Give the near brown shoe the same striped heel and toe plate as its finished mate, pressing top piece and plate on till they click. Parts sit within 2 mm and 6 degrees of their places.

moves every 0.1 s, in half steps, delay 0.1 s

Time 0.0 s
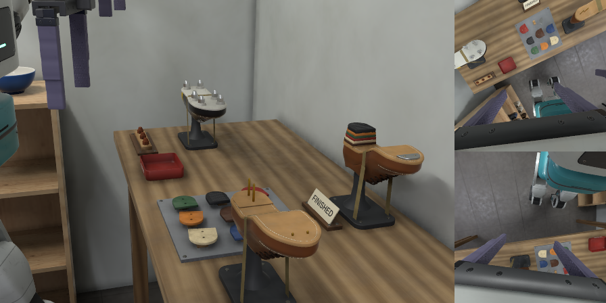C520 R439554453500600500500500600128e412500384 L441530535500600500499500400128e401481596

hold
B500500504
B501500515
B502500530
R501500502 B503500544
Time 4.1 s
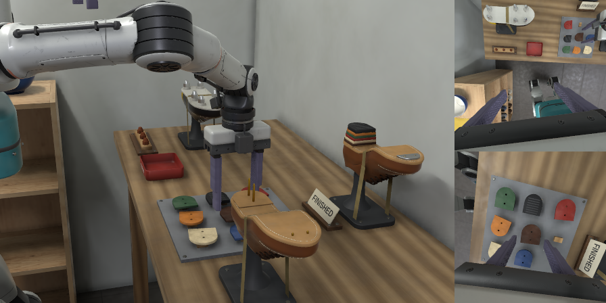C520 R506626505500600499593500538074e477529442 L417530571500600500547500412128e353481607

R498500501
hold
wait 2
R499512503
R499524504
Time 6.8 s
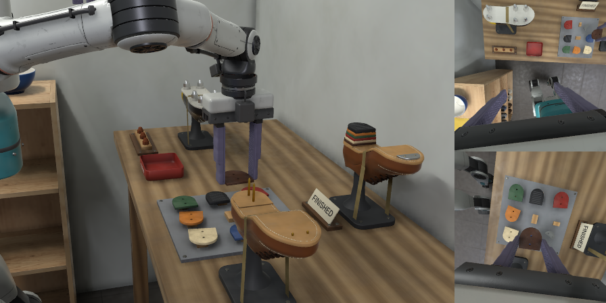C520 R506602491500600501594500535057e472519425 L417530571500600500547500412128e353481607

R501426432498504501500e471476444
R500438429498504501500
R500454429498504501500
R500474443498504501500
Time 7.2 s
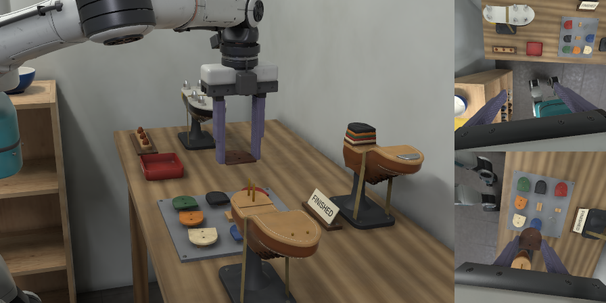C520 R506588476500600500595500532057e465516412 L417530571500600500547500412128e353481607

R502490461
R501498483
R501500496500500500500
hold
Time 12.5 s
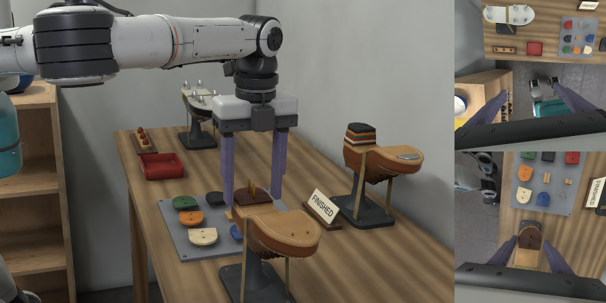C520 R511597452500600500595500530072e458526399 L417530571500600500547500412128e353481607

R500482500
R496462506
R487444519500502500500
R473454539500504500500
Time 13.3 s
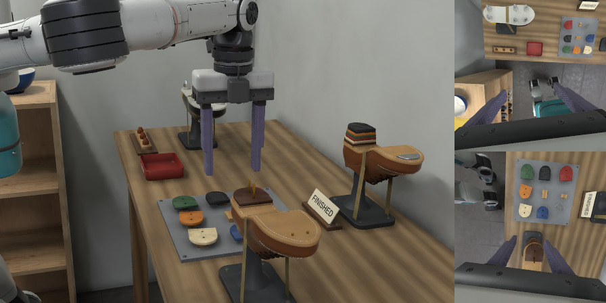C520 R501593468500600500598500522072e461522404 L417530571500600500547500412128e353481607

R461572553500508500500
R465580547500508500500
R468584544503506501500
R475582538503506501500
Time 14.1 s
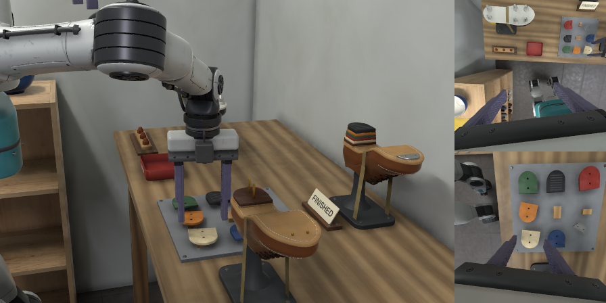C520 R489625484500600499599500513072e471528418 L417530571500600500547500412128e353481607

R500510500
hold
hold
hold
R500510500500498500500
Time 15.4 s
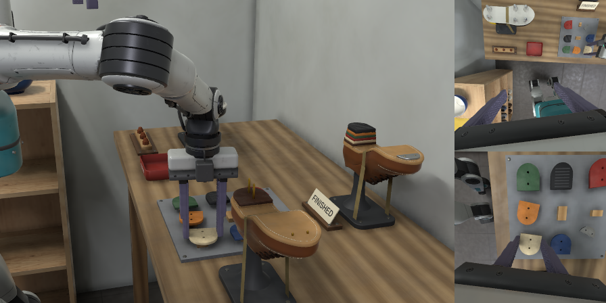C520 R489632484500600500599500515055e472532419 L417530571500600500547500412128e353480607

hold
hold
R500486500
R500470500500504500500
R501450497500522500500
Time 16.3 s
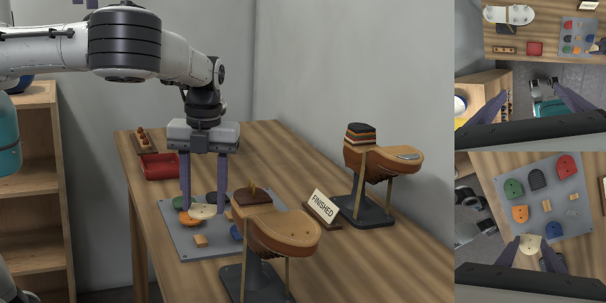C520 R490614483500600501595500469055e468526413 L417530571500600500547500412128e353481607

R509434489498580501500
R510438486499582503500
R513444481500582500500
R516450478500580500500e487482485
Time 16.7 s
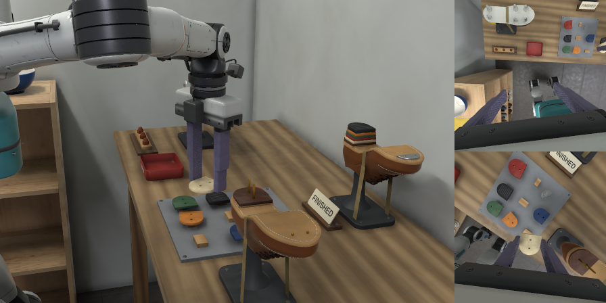C520 R493600479500600500559500419055e465522410 L417530571500600500547500412128e353481607

R517454475500580500500e487482487
R520458472500582500500e487488485
R522462470500582500500e487490485
R524468465498582501500
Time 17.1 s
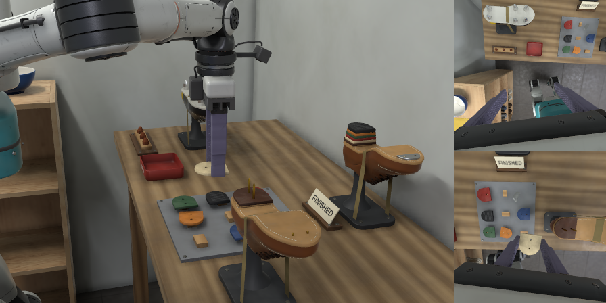C520 R497591473500600501501501400055e462519406 L417530571500600500547500412128e353481607

R525472462498580501500
R529478459500580500500
R532482456500582500500
R532486451500582500500
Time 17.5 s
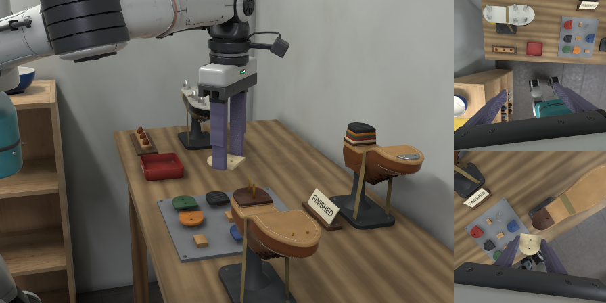C520 R503586464500600500442500418055e460519403 L417530571500600500547500412128e353481607

R534490451500580500500e489500487
R535496453500574500500e490498489
R530504456498566501500
R520514470498542501500
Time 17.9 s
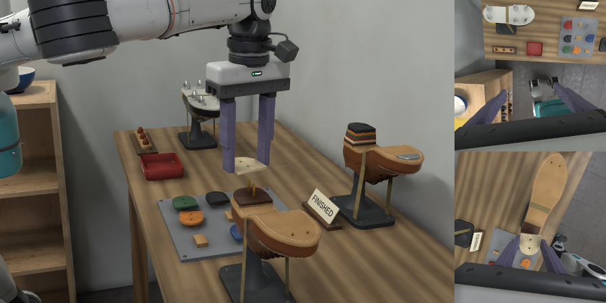C520 R510585454500600500407500462055e458520400 L417530571500600500547500412128e353481607

R511520484500518500500
R504514494499506498500
hold
hold
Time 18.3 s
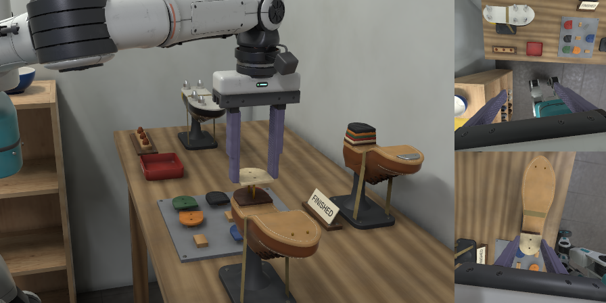C520 R512588452500600500404500470055e458521399 L417530571500600500547500412128e353481607

hold
R500502500
R500506500
R500510500
R501512502
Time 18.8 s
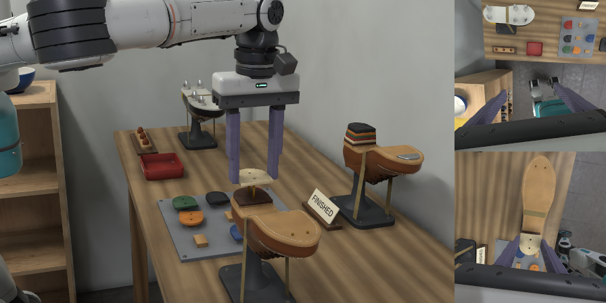C520 R512588452500600500405500470055e458521399 L417530571500600500547500412128e353481607

R501510502
R500500500
hold
hold
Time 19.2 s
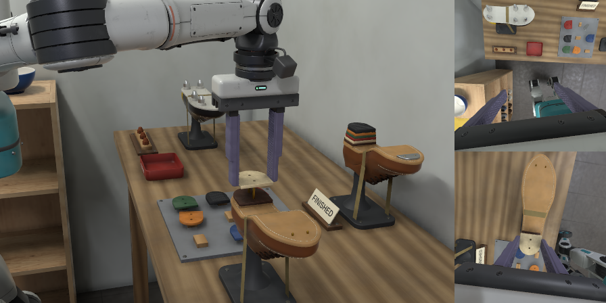C520 R512589452500600500405500470055e458522399 L417530571500600500547500412128e353481607

hold
hold
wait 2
R501502502
R501506502
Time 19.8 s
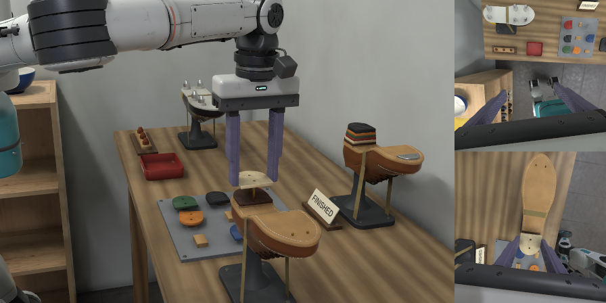C520 R512589452500600500405500470055e458522399 L417530571500600500547500412128e353481607

R502508499
R501508497
R501508497
R499508498
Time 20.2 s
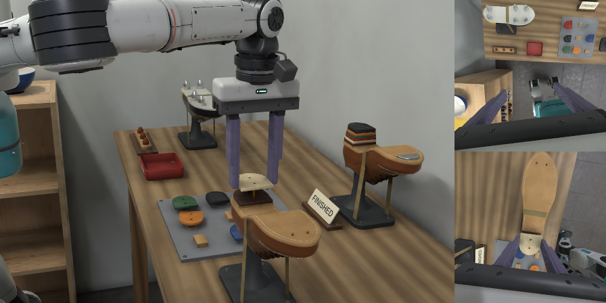C520 R512590452500600500405500470055e458522399 L417530571500600500547500412128e353481607

R499506498
R501504497
R501506497
R501506497
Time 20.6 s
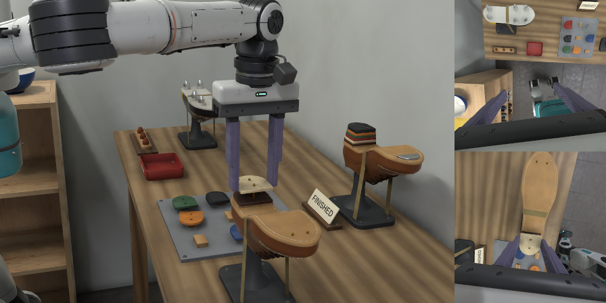C520 R512591452500600500405500470055e458522399 L417530571500600500547500412128e353481607

R501506497
R501506497
hold
R501504497
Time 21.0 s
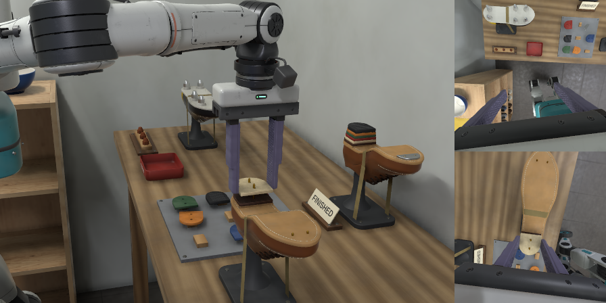C520 R512592452500600500405500470055e458523399 L417530571500600500547500412128e353481607

R501506497
hold
R501504497
R501504497
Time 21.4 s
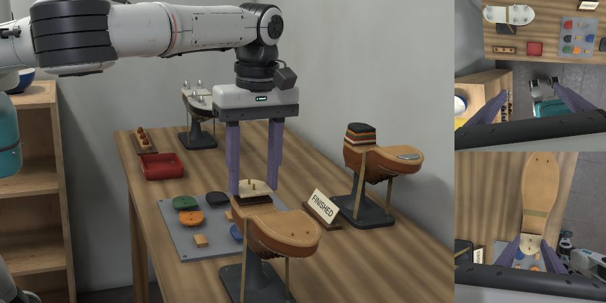C520 R512593452500600500405500470055e458523399 L417530571500600500547500412128e353481607

R501506497
R501506497
hold
R501504497
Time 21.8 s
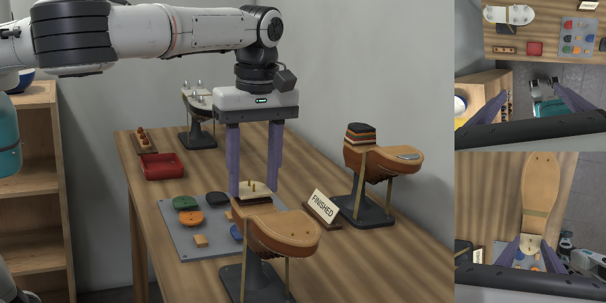C520 R512594452500600500405500470055e458523399 L417530571500600500547500412128e353481607

R501506497
R501506497
hold
R501506497
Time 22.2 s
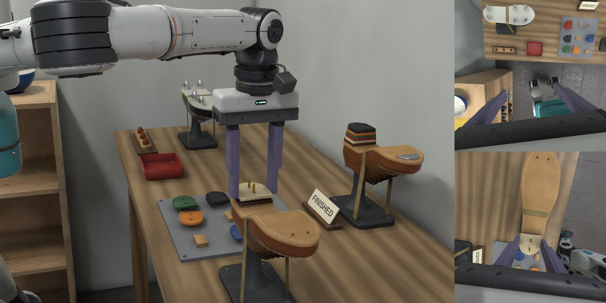C520 R512594452500600500405500470055e458523399 L417530571500600500547500412128e353481607

hold
R501506497
hold
R501506497
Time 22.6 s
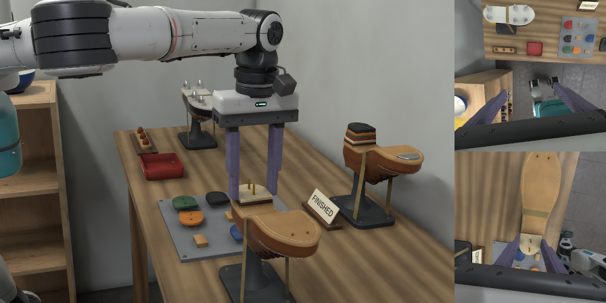C520 R512595452500600500405500470055e458523399 L417530571500600500547500412128e353481607

hold
R501506497
hold
R501508497
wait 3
R501508496
R499508498
hold
R500508500
R502508499
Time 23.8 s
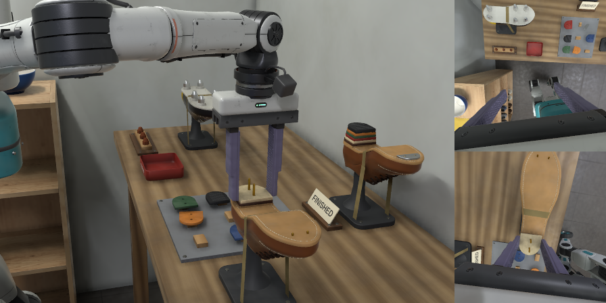C520 R512596452500600499405500470055e458523400 L417530571500600500547500412128e353481607

hold
R504508499
hold
R503508497
R504508494
R503508495
hold
R502508493
R499508492
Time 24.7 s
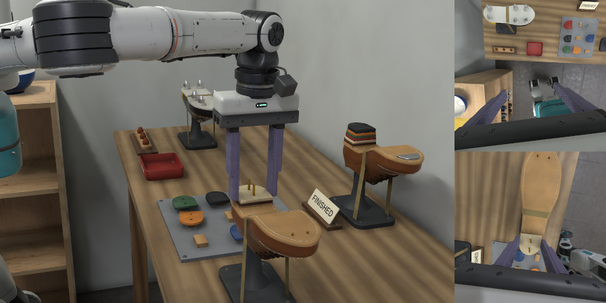C520 R512596452500600500405499470055e458524400 L416530571500600500547500412128e353481607

R498508494
R498508494500500500500
R496508495
hold
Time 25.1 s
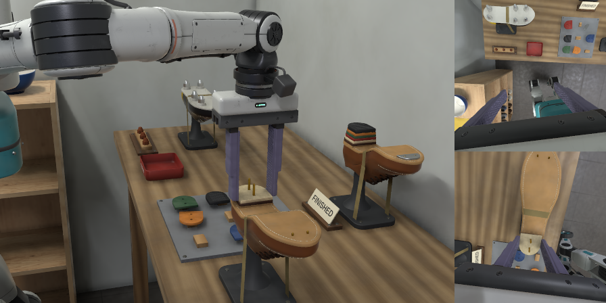C520 R512595452500600500405500470055e458524399 L417530571500600500547500412128e353481607

R495510497
R497510499
R498508501
R499508503
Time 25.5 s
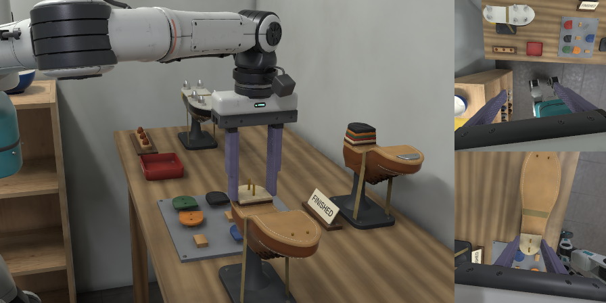C520 R511596452500600500405500470055e458524399 L417530571500600500547500412128e353481607

R501508502
R501508504
R504508505
R506508504
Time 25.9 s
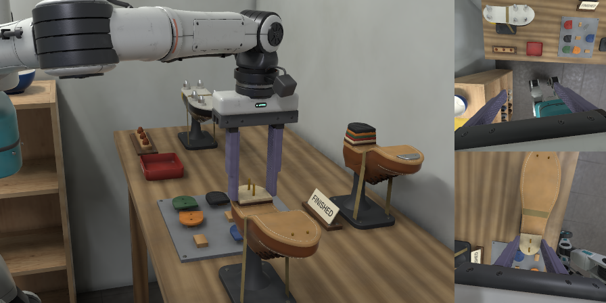C520 R511596452499600499405499470055e459523400 L417530571500600500547500412128e353481607

R507508502
R508506499
hold
R512506498
R511508496
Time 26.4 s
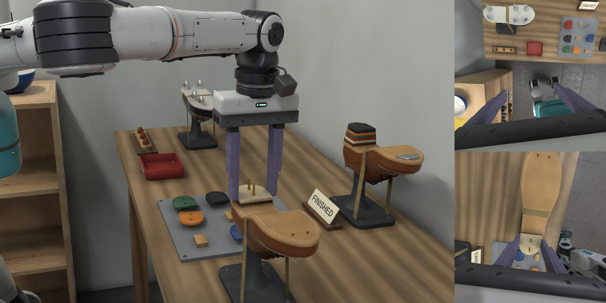C520 R512596452499600499405499470055e459523400 L416530571500600500547500412128e353481607

R513508494
R509506495
R507508496499502498500
R501508497
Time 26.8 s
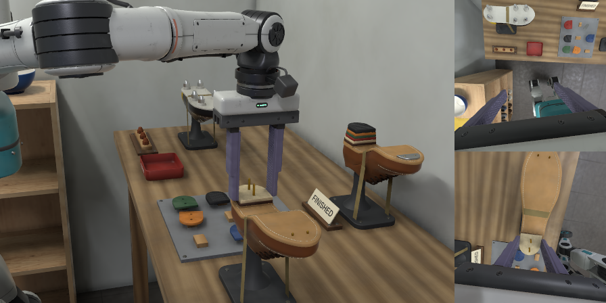C520 R512596452499600500405499470055e459524400 L416530571500600500547500412128e353481607

R499508498
R496508499
hold
hold
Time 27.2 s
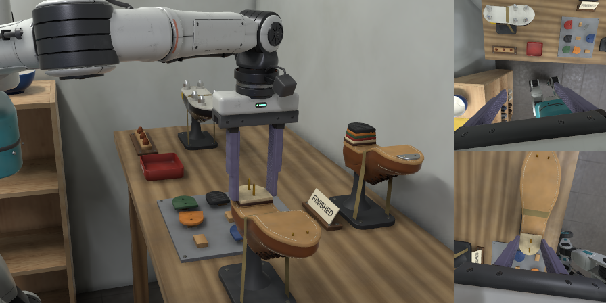C520 R511596452500600499404500470055e458524399 L417530571500600500547500412128e353481607

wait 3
R495508497
R494508496
R492508496
hold
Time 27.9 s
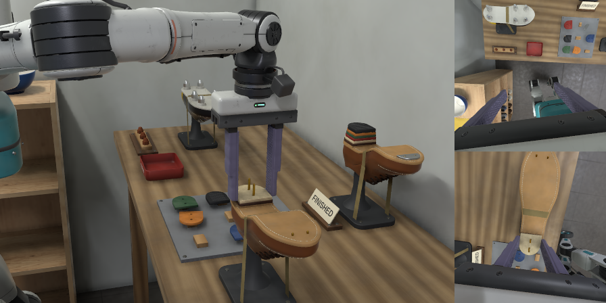C520 R511595452501600500404500471055e458524399 L417530571500600500547500412128e353481607

R490508495
R486508496501500502500
R485508494
R486510496
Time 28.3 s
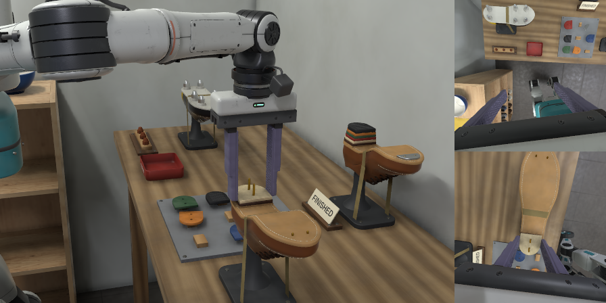C520 R511595452502600500404502471055e457524398 L417530571500600500547500412128e353481607

R491510499
R495510497499500503500
R497510499
R499508498
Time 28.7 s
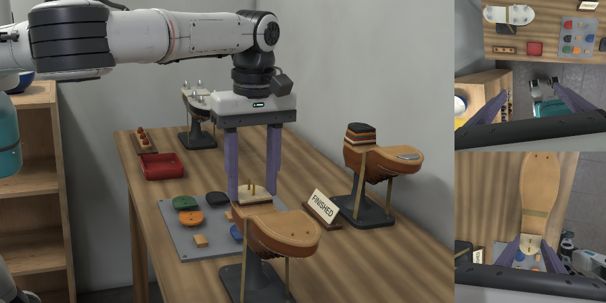C520 R511595452501600500404501471055e458524399 L417530571500600500547500412128e353481607

R502504499
R502502499498498501500
R499504498
R499506498
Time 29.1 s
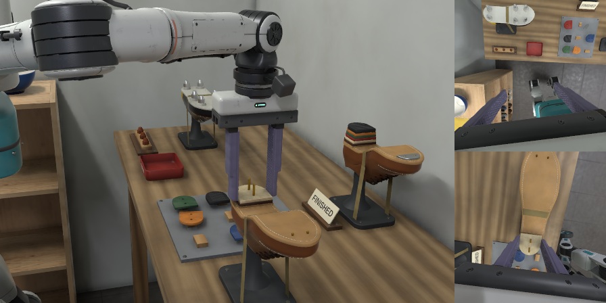C520 R511596452500600499405500470055e458524399 L417530571500600500547500412128e353481607

R499508498
hold
R499510498
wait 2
R508508497
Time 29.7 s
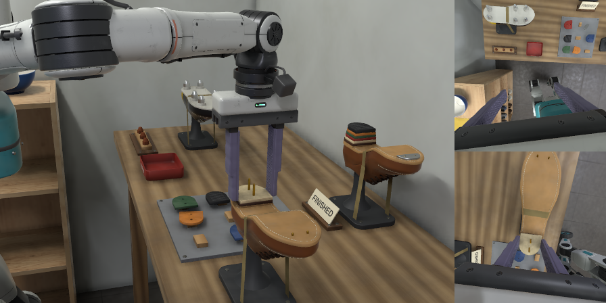C520 R511596452500600499405500470055e458524400 L417530571500600500547500412128e353481607

hold
R503508497
R499508496499502498500
hold
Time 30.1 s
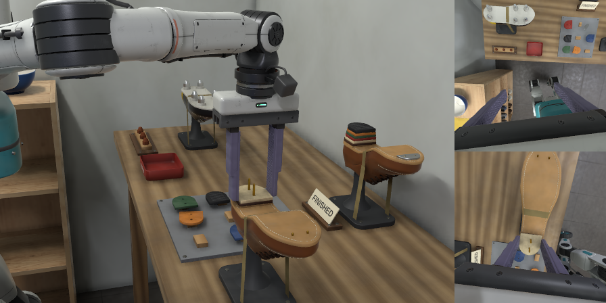C520 R512596452500600499405499470055e458524400 L416530571500600500547500412128e353481607

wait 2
R499508498500500500500
R501508496
hold
R501510496
hold
R500508494
hold
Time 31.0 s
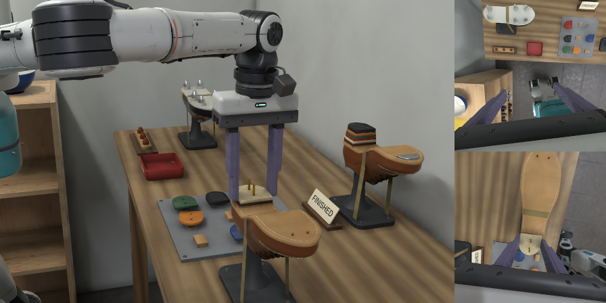C520 R512596452500600499405500470055e458524399 L417530572500600500547500412128e353481607

R499510496
R497510497
hold
R497508499
R496508501
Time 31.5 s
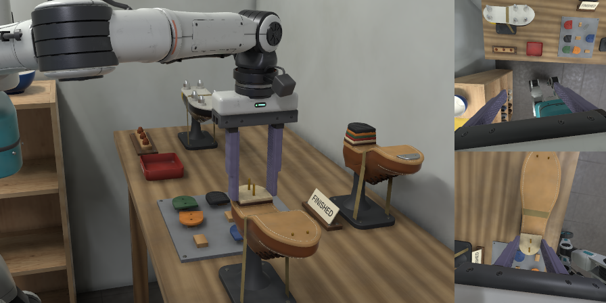C520 R512596452500600499405500470055e458524399 L417530571500600500547500412128e353481607

R495510504
R496508506
R498508507
R499508509
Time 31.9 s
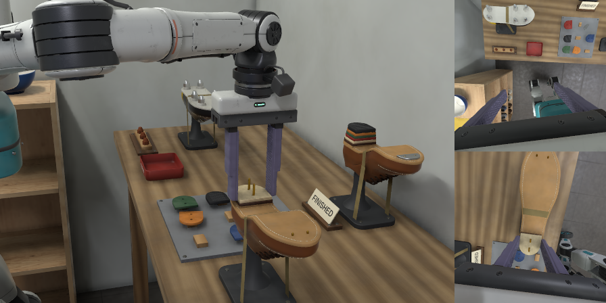C520 R511596452500600499404500470055e459524400 L417530571500600500547500412128e353481607

R501508510
R502508512
R503506516
R504506513
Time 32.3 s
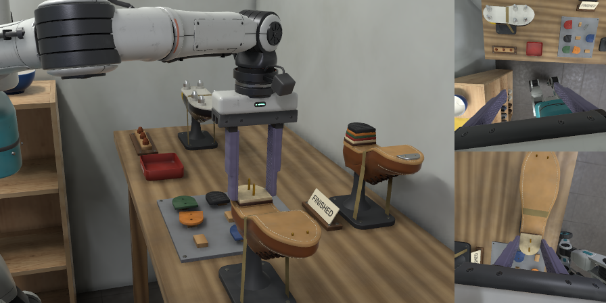C520 R511596452500600498404499471055e459523401 L416530571500600500547500412128e353481607

R503506509502498499500
R501506504500498500500
R501502502
R499500498
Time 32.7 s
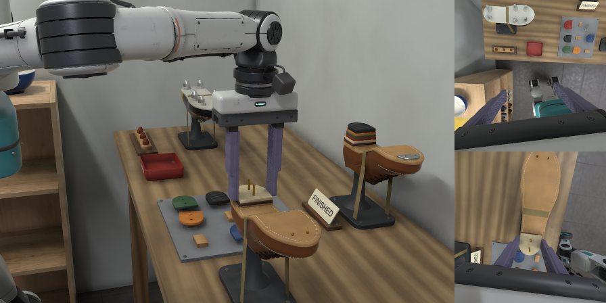C520 R512596452500600497405499470055e459524401 L417530571500600500547500412128e353481607

R499498496502502499500
R499500496
R499504498
R499508498
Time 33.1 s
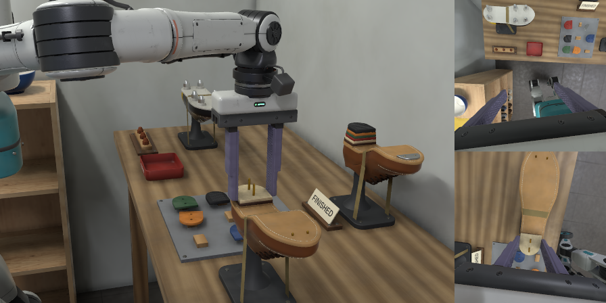C520 R511596452501600498404500471055e458524400 L417530571500600500547500412128e353481607

R499510498
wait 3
R501510497
hold
R503508497
R505508496
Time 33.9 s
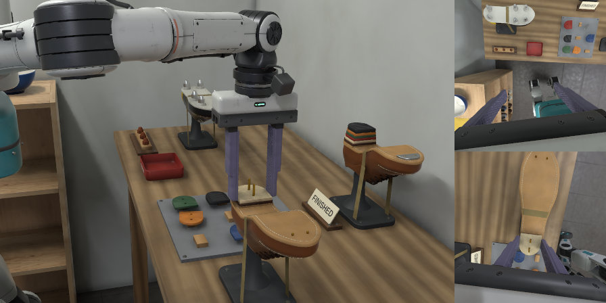C520 R511596452500600498404499471055e459524400 L416530571500600500547500412128e353481607

R507508496
R508508493
R510508492
R511508490
R511508488
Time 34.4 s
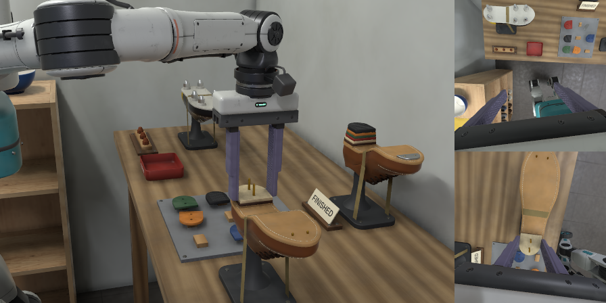C520 R512596452500600498404499471055e459524400 L416530572500600500547500412128e353481607

R509508489497502499500
R508504491
R504502492
R501504496
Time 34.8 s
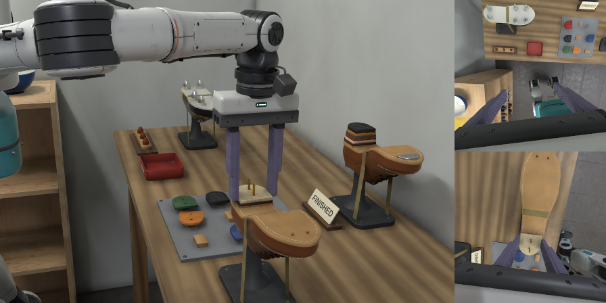C520 R512596452500600498404499471055e459524400 L416530572500600500547500412128e353481607

R497506499
R496506501498498501500
R496508501
R499508503500498500500
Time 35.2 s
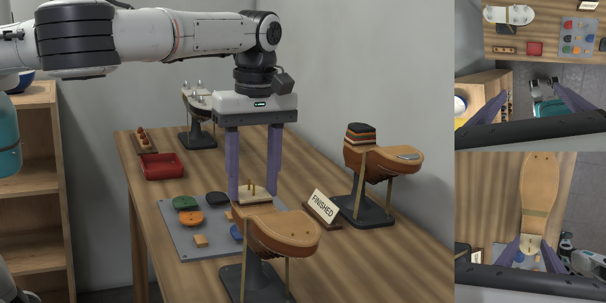C520 R511596452500600497404499471055e459524400 L417530571500600500547500412128e353481607

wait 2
R498508501
R499508498
R499508496
R496508495
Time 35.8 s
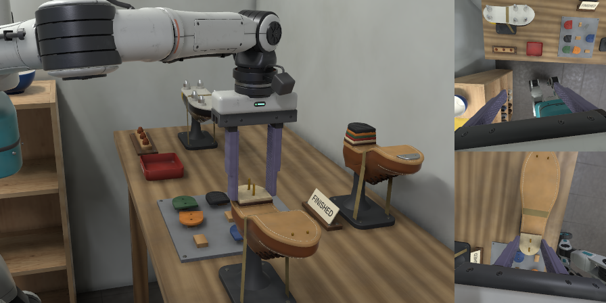C520 R511596452500600497405499470055e459524400 L417530571500600500547500412128e353481607

R496508493
R497508491
R494508489
R492508488
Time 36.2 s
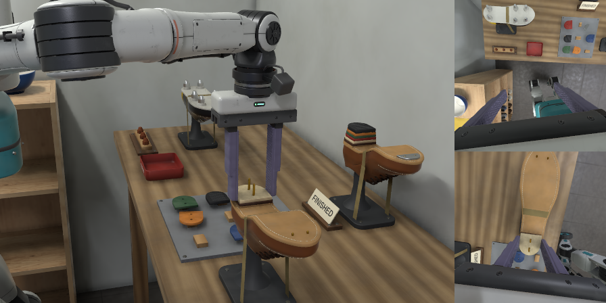C520 R511596452501600498405500470055e458524399 L417530572500600500547500412128e353481607

R488508489
R488510489
R489510491499502503500
R494510494
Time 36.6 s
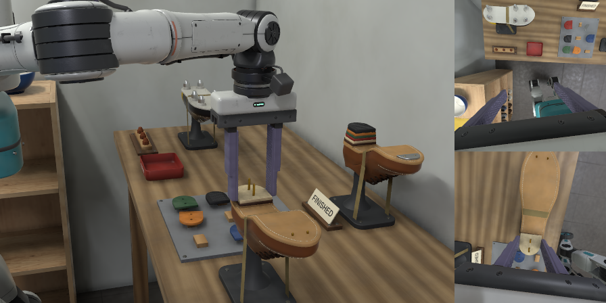C520 R511596452501600498404501470055e458525399 L417530572500600500547500412128e353481607

R497512497499504503500
R499512498
R500510500499500503500
R503510501
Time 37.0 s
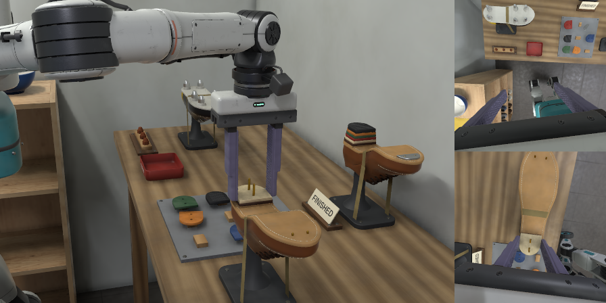C520 R511596452500600498404500472055e459524400 L417530571500600500547500412128e353481607

R503510501500498500500
R503508501
R502508499
R500508500
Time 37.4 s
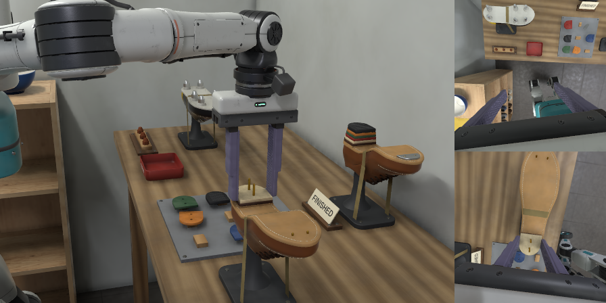C520 R512596452500600498404499471055e459524400 L416530571500600500547500412128e353481607

R499508503
hold
R497508503
R497508505
R498508507
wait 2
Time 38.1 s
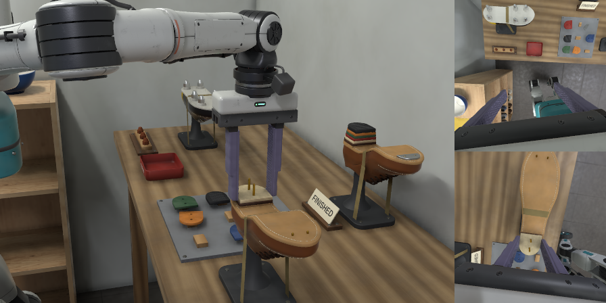C520 R512596452500600497404499471055e459524400 L417530571500600500547500412128e353481607

R499506509500502500500
R499506509502504499500
R499506511503500501500
hold
